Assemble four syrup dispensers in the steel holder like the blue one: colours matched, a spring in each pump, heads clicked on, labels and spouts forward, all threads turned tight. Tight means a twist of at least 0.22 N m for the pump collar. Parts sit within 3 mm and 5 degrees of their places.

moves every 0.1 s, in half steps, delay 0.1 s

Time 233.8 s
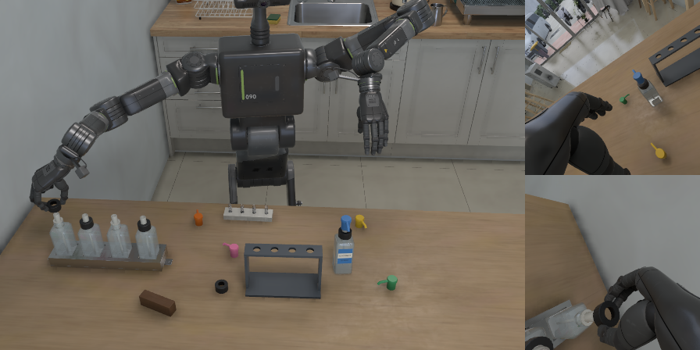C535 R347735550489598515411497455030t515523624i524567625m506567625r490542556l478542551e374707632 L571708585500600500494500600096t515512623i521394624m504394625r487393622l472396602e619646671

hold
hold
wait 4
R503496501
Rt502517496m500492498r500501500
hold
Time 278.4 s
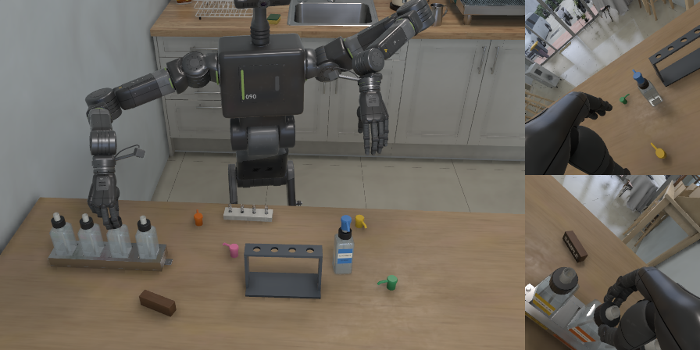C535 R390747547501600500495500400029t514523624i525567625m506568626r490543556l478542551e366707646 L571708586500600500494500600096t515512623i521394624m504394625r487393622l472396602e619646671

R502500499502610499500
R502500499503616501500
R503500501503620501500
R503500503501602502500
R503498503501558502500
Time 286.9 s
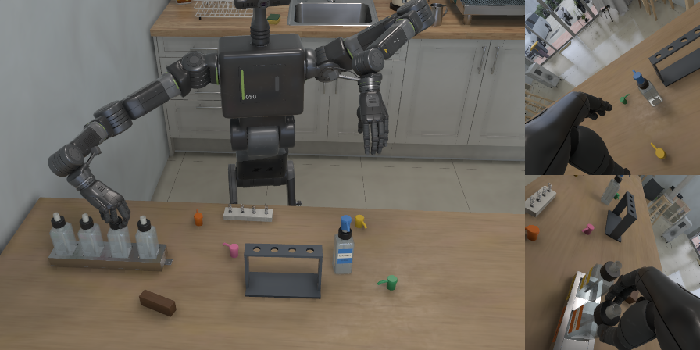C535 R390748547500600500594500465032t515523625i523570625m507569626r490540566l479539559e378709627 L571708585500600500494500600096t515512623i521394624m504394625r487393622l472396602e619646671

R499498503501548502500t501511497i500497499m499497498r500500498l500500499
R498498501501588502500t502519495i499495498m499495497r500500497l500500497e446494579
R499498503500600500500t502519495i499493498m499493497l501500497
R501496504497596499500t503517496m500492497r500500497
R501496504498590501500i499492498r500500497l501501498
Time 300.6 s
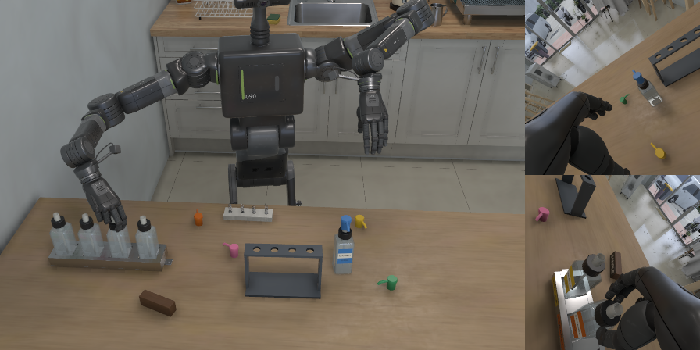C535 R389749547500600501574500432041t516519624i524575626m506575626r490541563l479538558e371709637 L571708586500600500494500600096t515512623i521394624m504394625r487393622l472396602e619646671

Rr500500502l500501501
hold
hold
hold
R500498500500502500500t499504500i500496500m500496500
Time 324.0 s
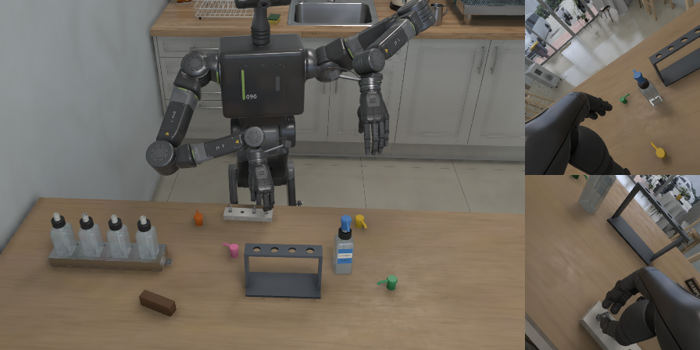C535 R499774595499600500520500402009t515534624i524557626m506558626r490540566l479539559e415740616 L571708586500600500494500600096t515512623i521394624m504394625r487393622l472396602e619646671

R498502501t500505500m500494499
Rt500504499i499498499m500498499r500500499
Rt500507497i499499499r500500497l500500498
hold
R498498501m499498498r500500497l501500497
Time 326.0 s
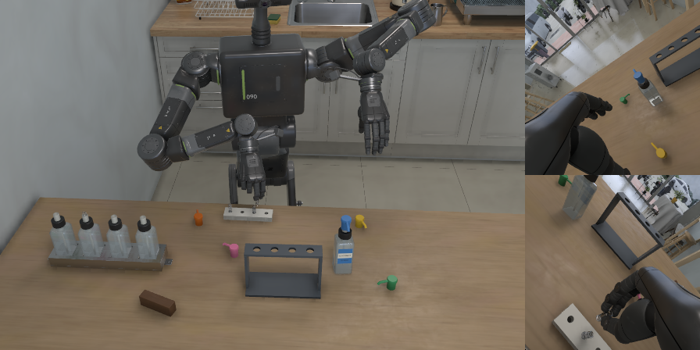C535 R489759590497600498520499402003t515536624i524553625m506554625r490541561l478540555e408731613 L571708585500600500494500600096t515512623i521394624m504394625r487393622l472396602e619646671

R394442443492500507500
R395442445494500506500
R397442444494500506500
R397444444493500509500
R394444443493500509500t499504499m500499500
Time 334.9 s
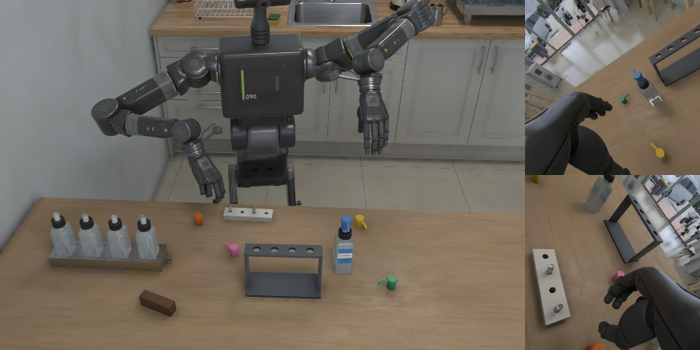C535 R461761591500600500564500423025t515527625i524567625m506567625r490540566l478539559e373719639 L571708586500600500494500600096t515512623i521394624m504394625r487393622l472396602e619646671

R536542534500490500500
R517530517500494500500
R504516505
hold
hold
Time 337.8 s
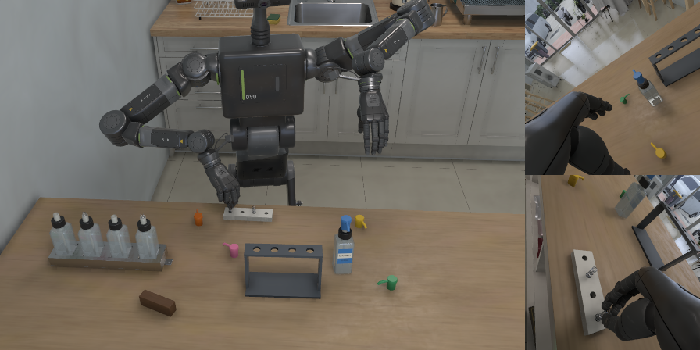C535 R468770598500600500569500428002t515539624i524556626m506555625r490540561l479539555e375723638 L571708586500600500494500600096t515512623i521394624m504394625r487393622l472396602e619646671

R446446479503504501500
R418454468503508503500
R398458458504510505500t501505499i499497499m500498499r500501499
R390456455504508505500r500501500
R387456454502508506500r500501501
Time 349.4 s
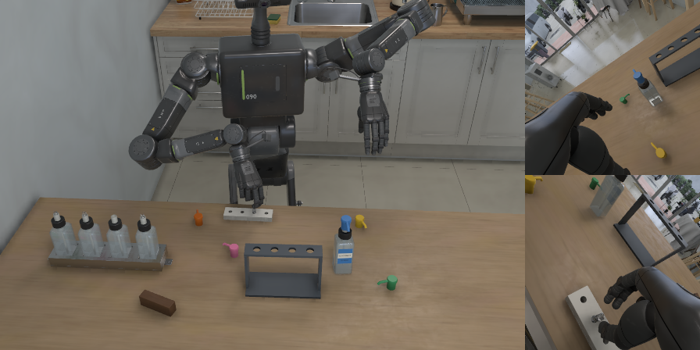C535 R488769596500600500540500408025t515527625i524567625m506567626r490540566l479539560e401739623 L571708586500600500494500600096t515512623i521394624m504394625r487393622l472396602e619646671

R494498500
hold
hold
R498500501
hold
R498504501t500505500i499495500m500494500
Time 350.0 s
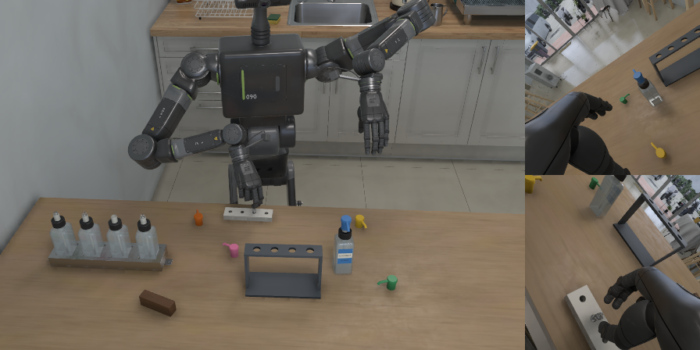C535 R488769596500600500540500408025t515527625i524567625m506567626r490540566l479539560e400738623 L571708586500600500494500600096t515512623i521394624m504394625r487393622l472396602e619646671

R501510502
R501516502t500505500i500494500m500494500
R501520502t500505500i500494500m500494500
R500520500t500505500i500495500m500494500
R497516499t500505500i500494500m500494500
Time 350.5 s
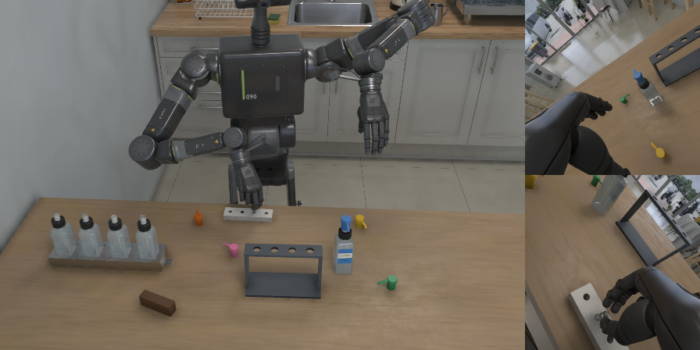C535 R488773596500600500540500408010t515534625i524559626m506559626r490540566l479539560e400740624 L571708586500600500494500600096t515512623i521394624m504394625r487393622l472396602e619646671

R498508501t500505500i500494500m500494500
R498502501i500494500m500494500
Rt500504499i499498499m500498499l500500499
Rt500507497i499498498m500498498r500500497l500500498
Rm500499498l500500497
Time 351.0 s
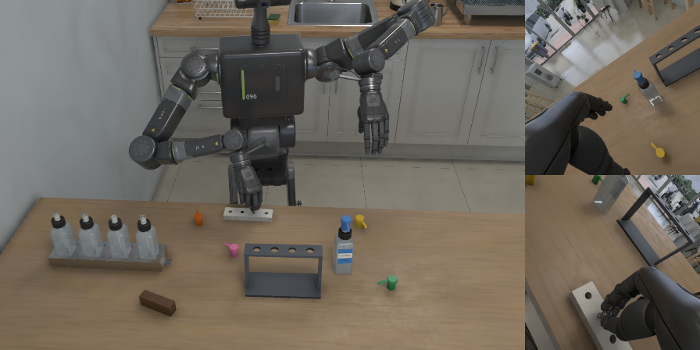C535 R488775596500600500540500408003t515536625i524555626m507553626r490540566l479539559e400741625 L571708586500600500494500600096t515512623i521394624m504394625r487393622l472396602e619646671

Rt500505498r500500497
Rr500500497l500501498
R498490501t500504499l500501498
R498474501r499501498
R495458498
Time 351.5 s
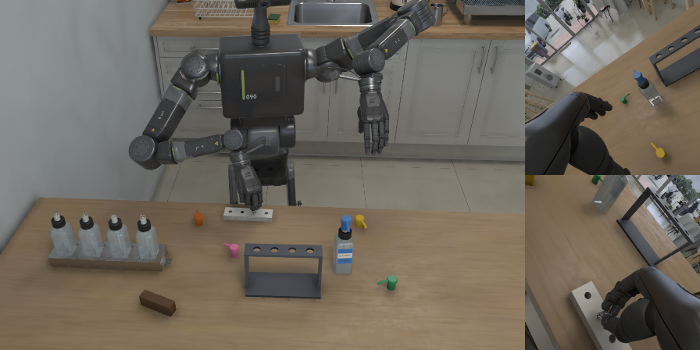C535 R488773596500600500540500408003t515537624i524556625m507554625r490540561l479540555e400740625 L571708586500600500494500600096t515512623i521394624m504394625r487393622l472396602e619646671

R485446493
R464444483501500502500e476460485
R438450469502500506500
R417452458500500506500
R404452452500500506500
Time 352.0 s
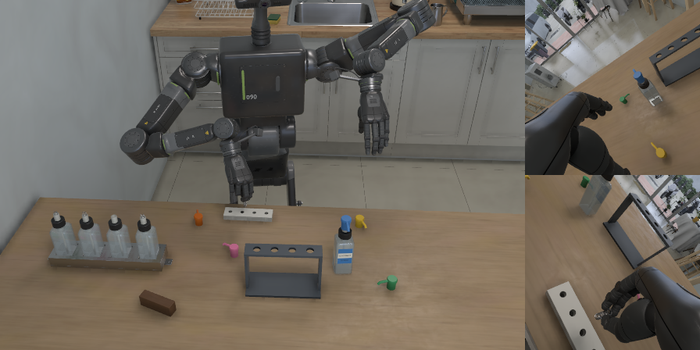C535 R479761591497600500540501408003t515537624i524556625m507554625r490541561l479540555e395732622 L571708586500600500494500600096t515512623i521394624m504394625r487393622l472396602e619646671

R396450448501500508500
R394448447501500508500
R396448448501500508500
R398448448499500509500
R398448448499500509500
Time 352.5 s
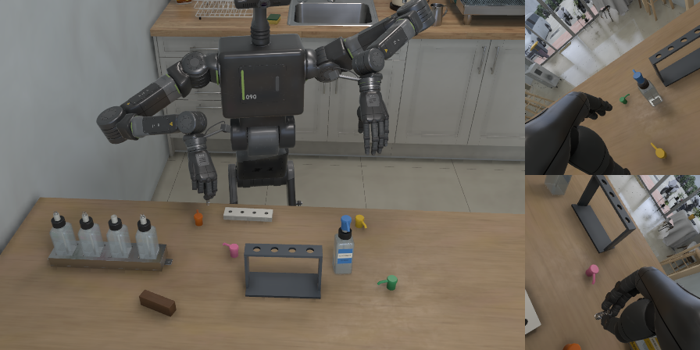C535 R448746576489599500540505408003t515537624i524556625m507554625r490541561l479540555e375714633 L571708586500600500494500600096t515512623i521394624m504394625r487393622l472396602e619646671

R396450448501500508500t501505499r500501499l500501499
R395448446501500508500t501506498i499497499e472456527
R396450448499500509500t501505498
R398448448499500509500t501506498r500500499
R399450450499500509500l501500499
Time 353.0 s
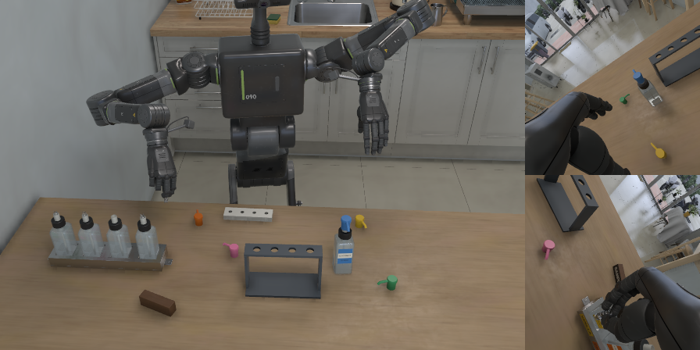C535 R423734563482598500540507408003t516537624i524556625m507554625r490541560l478541554e369705639 L571708586500600500494500600096t515512623i521394624m504394625r487393622l472396602e619646671

R399450450499500509500
R404452452499500509500t500505499
R416462456501500508500
R429480464500500506500
R451502475
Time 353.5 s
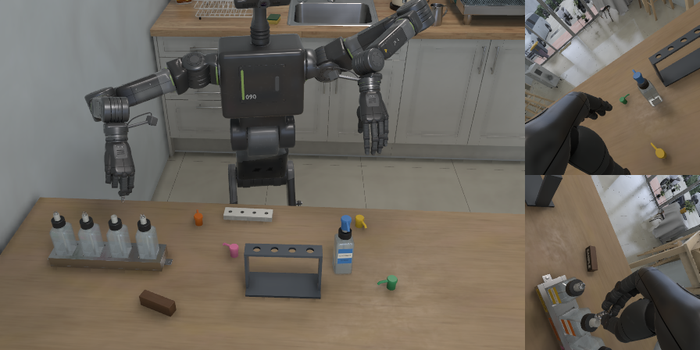C535 R397723550476597501539511409003t516537624i524556625m507554625r490541559l479541554e369701638 L571708586500600500494500600096t515512623i521394624m504394625r487393622l472396602e619646671

R472520487499500503500
R487524494499500503500
hold
R500502500
hold
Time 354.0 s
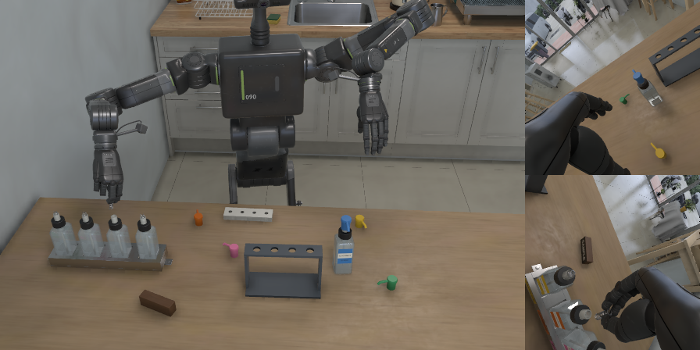C535 R391727547474597500539511409003t516537624i524556625m507554625r490541559l479541554e369702637 L571708585500600500494500600096t515512623i521394624m504394625r487393622l472396602e619646671

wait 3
R505496502
hold
hold
R501498502
hold
R501500502
R500510500
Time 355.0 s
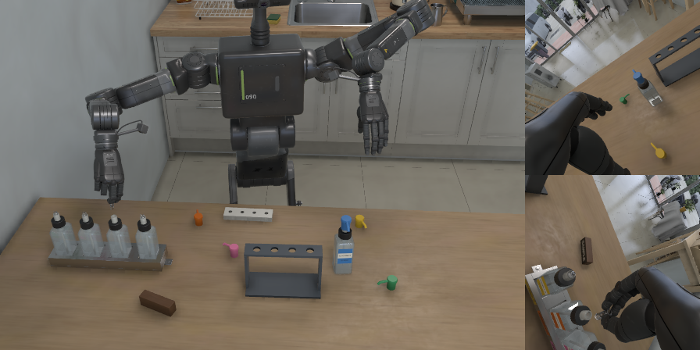C535 R392727547474597500539511409003t516537624i524556625m507554625r490541559l479541554e369702637 L571708585500600500494500600096t515512623i521394624m504394625r487393622l472396602e619646671

R499520498502500499500
R499524498
R500522500
R501516502
R501510502
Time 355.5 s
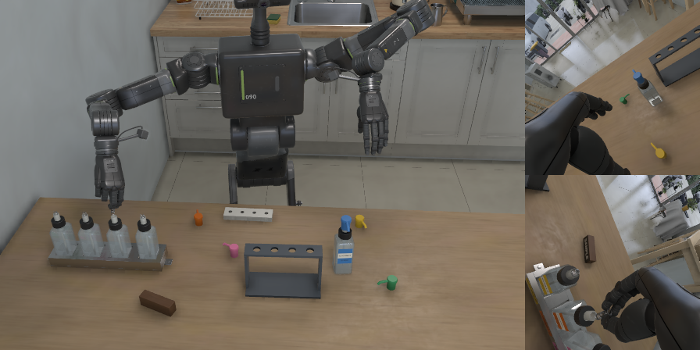C535 R392732547474597501539512409003t516537624i524556625m507554625r490541559l479541554e369703638 L571708585500600500494500600096t515512623i521394624m504394625r487393622l472396602e619646671

R507506502
R509502501499500498500
R501502502499500485500
R488502502498500471500
R482504502497500467500
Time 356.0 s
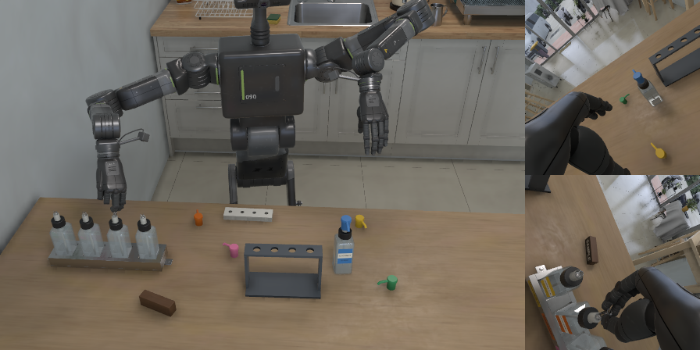C535 R393734547478598501539510409003t516537624i524556625m507554625r490541559l479541554e369704639 L571708585500600500494500600096t515512623i521394624m504394625r487393622l472396602e619646671

R482504502496502472500
R490502502498502482500
hold
hold
hold
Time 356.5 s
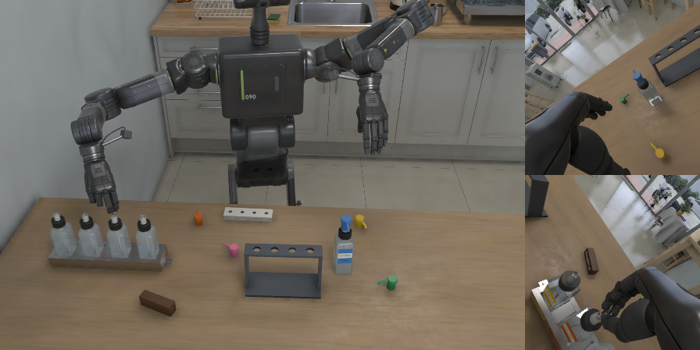C535 R390735547499600499540499408003t516537624i524556625m507554625r490541559l479541554e367705643 L571708586500600500494500600096t515512623i521394624m504394625r487393622l472396602e619646671

R499508503499500498500
R494518502500500494500
R496524501
R501524502
R503516501500498500500
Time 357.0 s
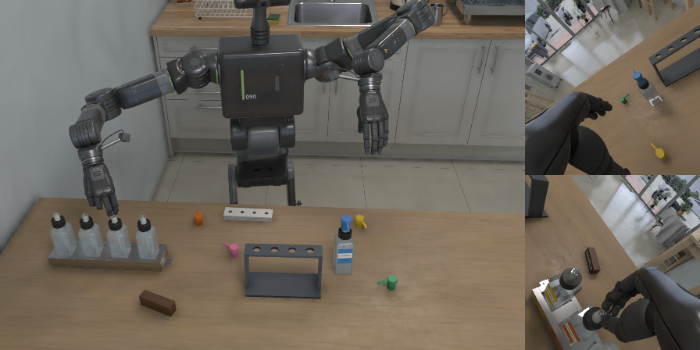C535 R389739547501600499540498408003t516537624i524556625m507554625r490541559l479541554e366706644 L571708586500600500494500600096t515512623i521394624m504394625r487393622l472396602e619646671

hold
hold
hold
Rt500504499i500497499m500499500
Rt500501500i500499500
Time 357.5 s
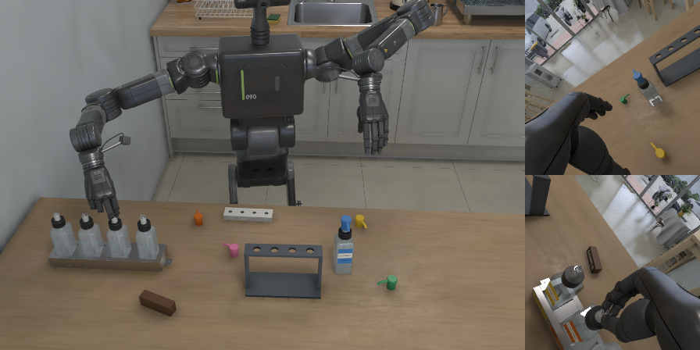C535 R389740547501600499540498408002t516537624i524556625m507554625r490541559l479541554e366706644 L571708586500600500494500600096t515512623i521394624m504394625r487393622l472396602e619646671

Rt500499500i500501500m500501500
Rt500499500i500502500m500502500
Rt500498500i500502500m500503500
Rt500498500i500503500m500504501
Rt500495500i500506500m500509501r500500501l500500501
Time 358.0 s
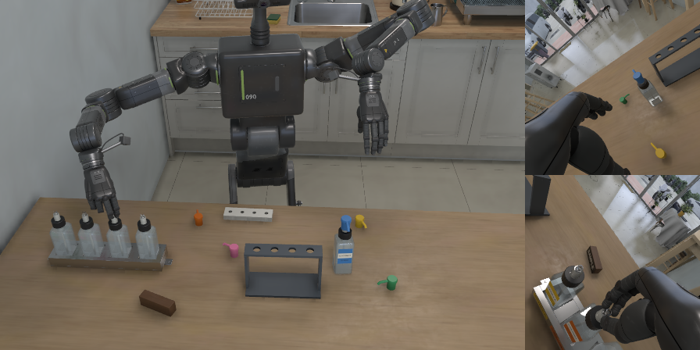C535 R389741547501600499540498408006t516535625i524558626m506554624r490541559l479541554e366706644 L571708586500600500494500600096t515512623i521394624m504394625r487393622l472396602e619646671

Rt500490500i500510500m500517501r500499503
Rt500485500i500514500m500524501r500499505l500500503
Rt500486500i500514500m500522500l500500503
Rm500509500l500500502
Rm500500501r500500502l500500502
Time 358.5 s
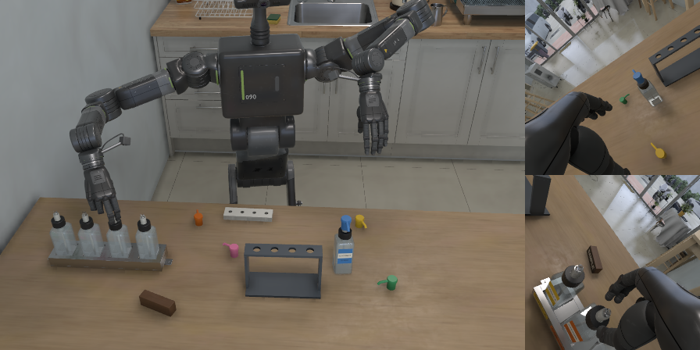C535 R389741547501600499540498408043t515519625i524575626m506580625r490540564l478541557e366706644 L571708585500600500494500600096t515512623i521394624m504394625r487393622l472396602e619646671

Rm500496501
hold
Rl500499501
R503494501
R503490501e498490501
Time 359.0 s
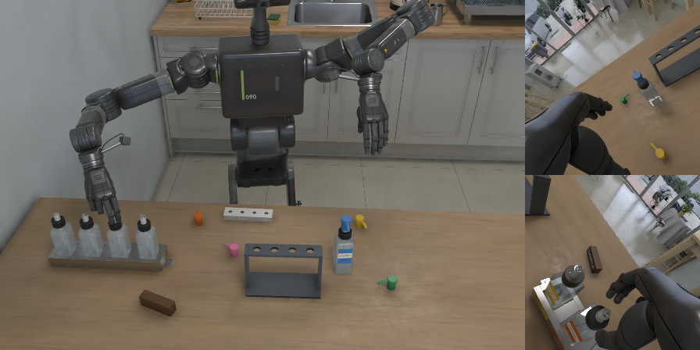C535 R389741547501600499540498408046t515516625i524577626m506577626r490540566l478540559e366706644 L571708586500600500494500600096t515512623i521394624m504394625r487393622l472396602e619646671

R503474501l501499501
R504458505500498500500
R518450515500490500500
R533454526500480500500
R547476536500472500500
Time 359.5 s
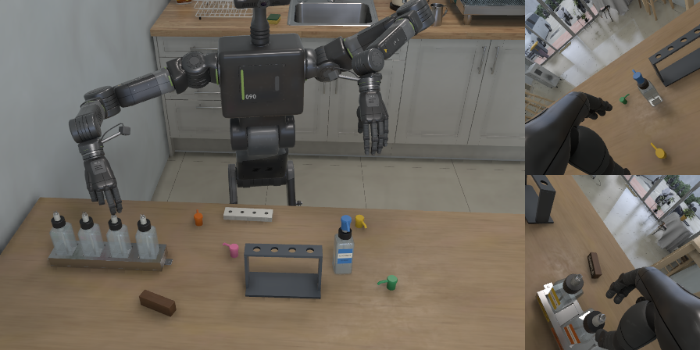C535 R392732549502600499545498411046t515516625i524577626m506577626r490540566l479539560e366703644 L571708585500600500494500600096t515512623i521394624m504394625r487393622l472396602e619646671

R556504543501466502500
R569528554501460502500
R582542562500452500500
R585552565502450499500
R585560565502450499500
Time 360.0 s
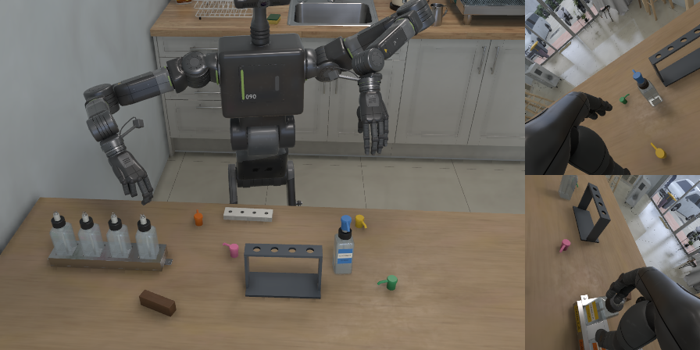C535 R409737562501600499574499433046t515516625i524577626m506577626r490540566l479539560e364703648 L571708586500600500494500600096t515512623i521394624m504394625r487393622l472396602e619646671

R582566562500452500500
R579572561500452500500
R579574561502452499500
R577572559502454499500e514530484
R574568556501458502500
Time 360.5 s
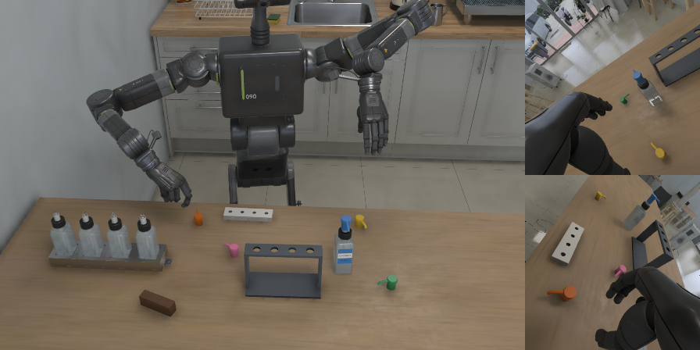C535 R433758581500600500597500475046t515516625i524577626m506577626r490540566l479539560e366711648 L571708586500600500494500600096t515512623i521394624m504394625r487393622l472396602e619646671

R564558547500462500500
R545548535500474500500
R522538520500486500500
R507520508
R501506502
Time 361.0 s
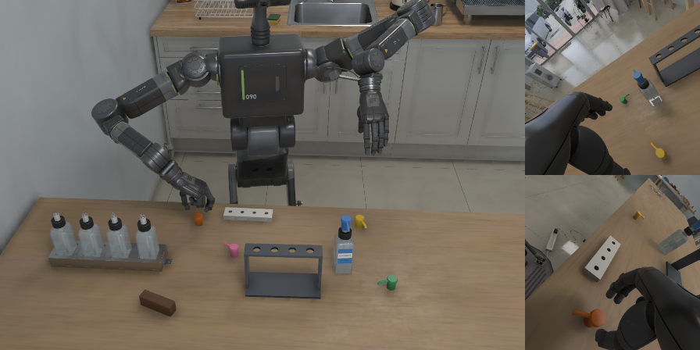C535 R443770588500600500600500496046t515516625i524577626m506577626r490540566l479539560e369717645 L571708586500600500494500600096t515512623i521394624m504394625r487393622l472396602e619646671

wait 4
R497498499
hold
hold
hold
R500510500t500506500i500495500m500494500
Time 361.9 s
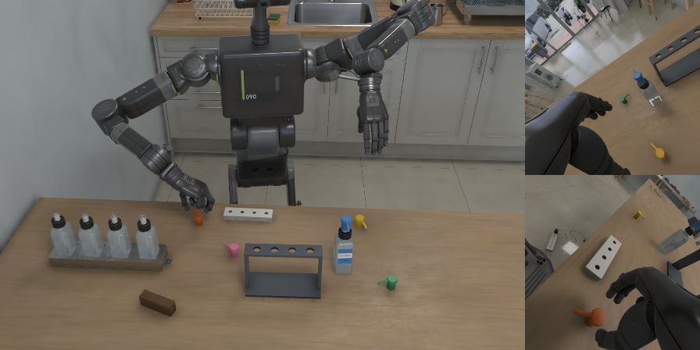C535 R443770588500600500600500496046t515516625i524577626m506577626r490540566l479539560e369718645 L571708586500600500494500600096t515512623i521394624m504394625r487393622l472396602e619646671

R501520502
R501528502i500494500m500494500
R500528500t499505500i500494500m500494500
R500524500t499505500i500494500m500494500
R501518502t500505500i500494500m500494500
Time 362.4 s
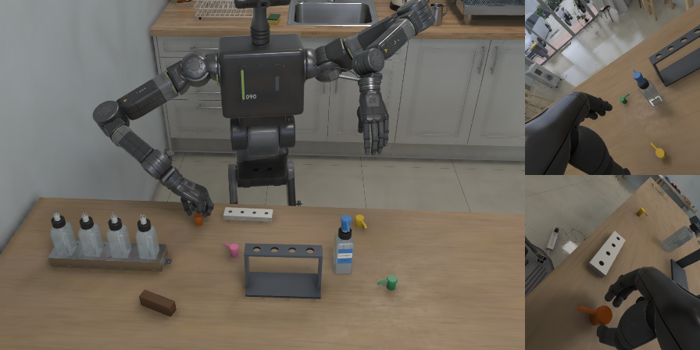C535 R443775588500600500600500496033t515522625i524570626m506570626r490540566l479539560e370719645 L571708586500600500494500600096t515512623i521394624m504394625r487393622l472396602e619646671

R500510500t500505500i500494500m500494500
R500502500t500506500i500494500m500494500
Rt500501499m500499499
Rt501509498i499496499m500496498l500500499
Rt502517495i498494497m499493496r500500497l500500497
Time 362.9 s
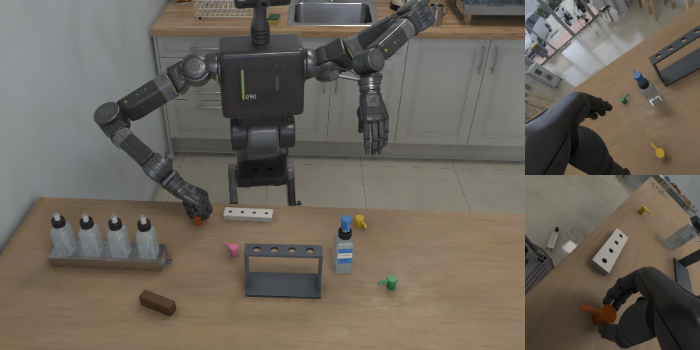C535 R443778588500600500600500496022t515526625i524563626m506563626r490540566l479539560e370720645 L571708586500600500494500600096t515512623i521394624m504394625r487393622l472396602e619646671

Rt502523493i498491497m499490496l501500497
Ri498491497r500500497
Ri499489497m500490496r500500497l501501497
hold
Rr500500497l500500498
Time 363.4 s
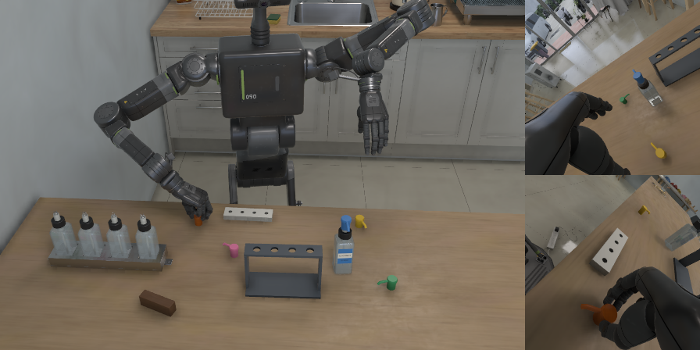C535 R443778588500600500600500496020t515529624i524563626m506563625r490540562l479539556e370720645 L571708586500600500494500600096t515512623i521394624m504394625r487393622l472396602e619646671

Rr500500497l500500498
hold
hold
R497478497r500501498l500501498
R490454491
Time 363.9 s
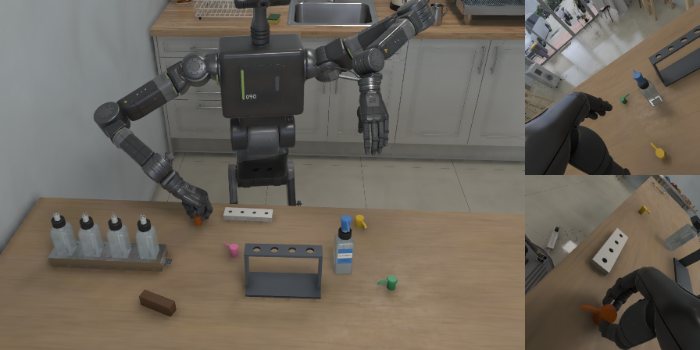C535 R443778588500600500600500496019t515528624i525563626m506563625r490540559l479540553e370720645 L571708586500600500494500600096t515512623i521394624m504394625r487393622l472396602e619646671

R472440476499504504500
R454434461500508506500r499501499l500501499
R438426448498510507500
R431424444499512509500
R428420441499512509500r500502499
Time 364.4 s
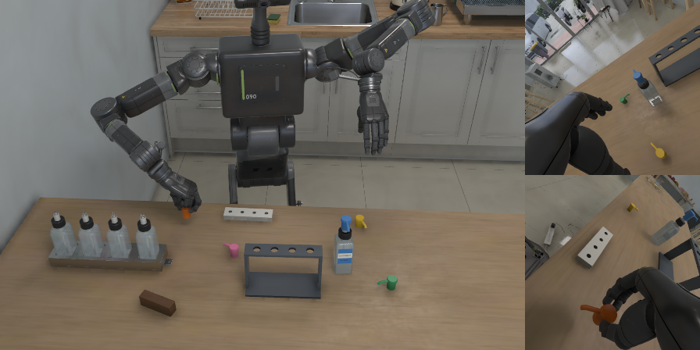C535 R433763580496600499600504491019t515528624i525563626m506563625r490541556l478541551e369715644 L571708586500600500494500600096t515512623i521394624m504394625r487393622l472396602e619646671

R429420441499510509500
R429420439499510509500
R429420439499512509500e514470461
R431420440499512509500
R432422442500512511500
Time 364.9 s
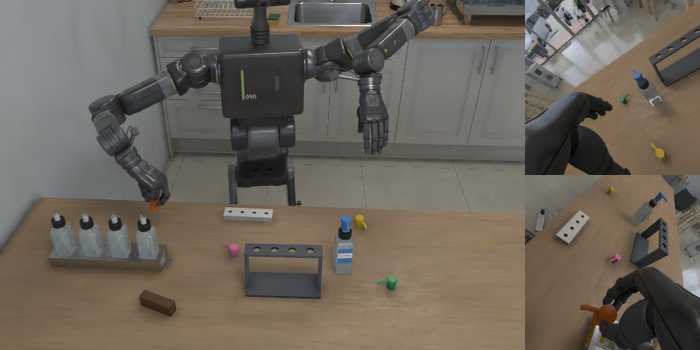C535 R412740563488599500597512479019t515528624i525563626m506563625r490543556l478542551e372706634 L571708585500600500494500600096t515512623i521394624m504394625r487393622l472396602e619646671

R435426445500510511500
R440434452501508508500
R449462459500508506500
R458490466500508506500
R470514477
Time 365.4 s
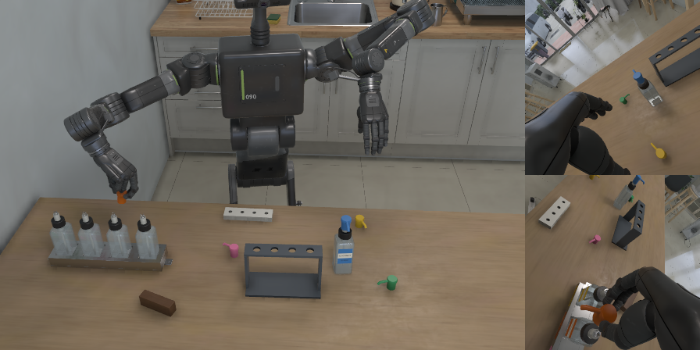C535 R397725550482598502594518472019t515528624i525563626m506563625r490543556l478542551e378700624 L571708585500600500494500600096t515512623i521394624m504394625r487393622l472396602e619646671

R484526486499502504500
R494520494
hold
R501498502498500501500
hold
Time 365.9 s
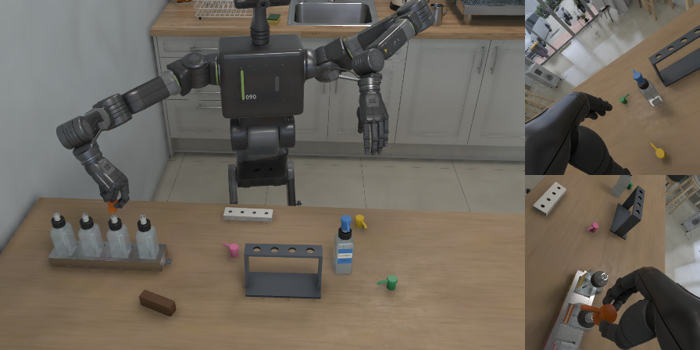C535 R392729546479598502593521469019t515528624i525563626m506563625r490543556l478542551e380700622 L571708585500600500494500600096t515512623i521394624m504394625r487393622l472396602e619646671

hold
R501508502501502497500i497489496
R500520500
R502524499
R503520501
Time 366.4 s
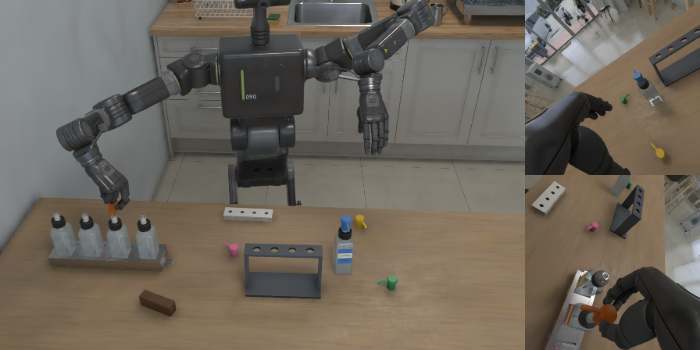C535 R392731546480598503593520469019t515528624i524563625m506563625r490543556l478542551e380701622 L571708585500600500494500600096t515512623i521394624m504394625r487393622l472396602e619646671

R501510502
R499506503
R497502503
R492500503501500496500
R488500502498500482500
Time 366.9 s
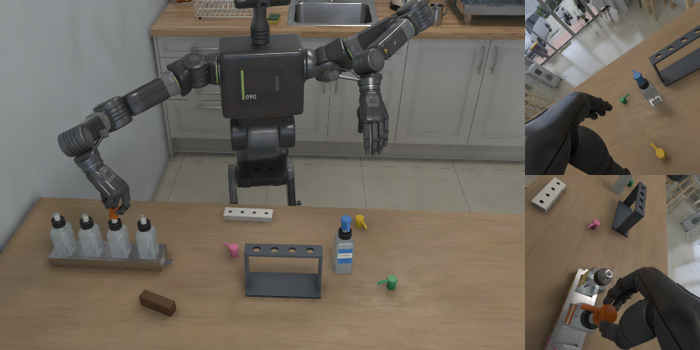C535 R392735546480598503593520469019t515528624i524563625m506563625r490543556l478542551e379702623 L571708585500600500494500600096t515512623i521394624m504394625r487393622l472396602e619646671

R486502503497500469500
R488504502498500471500
R494504502499500479500
hold
hold
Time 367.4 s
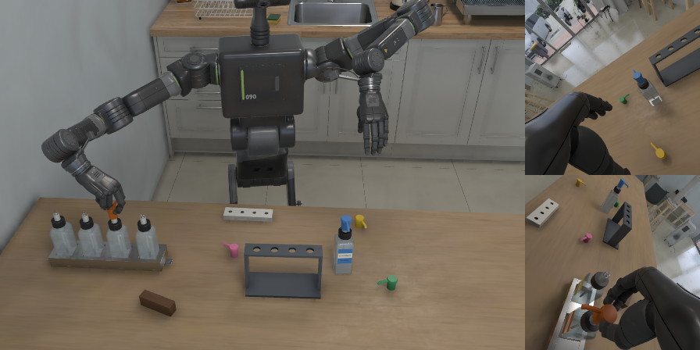C535 R390735546501600501595500469019t515528624i524563625m506563625r490543556l478542551e380704623 L571708586500600500494500600096t515512623i521394624m504394625r487393622l472396602e619646671

hold
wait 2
R500508500500498500500t502523493i498488496
R500514500500496500500m500489496
R501516502t502523492
R498516501
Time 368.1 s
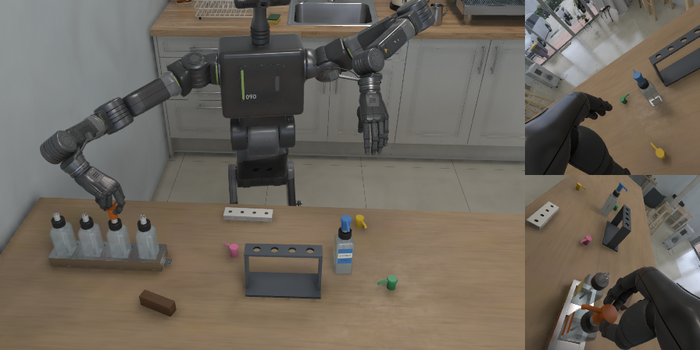C535 R390736546502600501595498470019t515528624i523563625m506563625r490543556l478542551e380704623 L571708586500600500494500600096t515512623i521394624m504394625r487393622l472396602e619646671

R498514501
hold
R500506500
R500500500
hold
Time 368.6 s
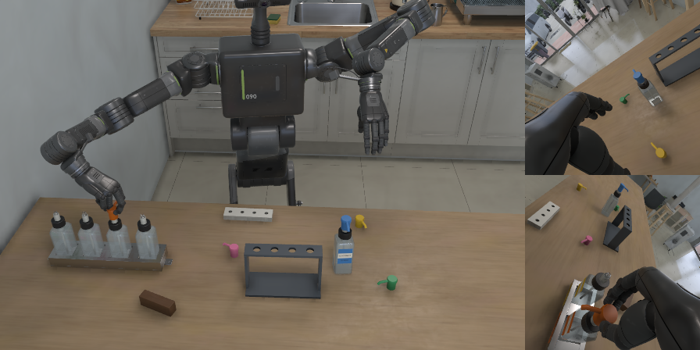C535 R390736547502600501595498470019t515528624i523563625m507563625r490543556l478542551e380704623 L571708586500600500494500600096t515512623i521394624m504394625r487393622l472396602e619646671

hold
hold
R501498502500500500500
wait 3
Rt502520494i499489496m499491496
Rt501508498i499496499m500496499
R502500499t500499500i500501500m500501500
Rt500499500
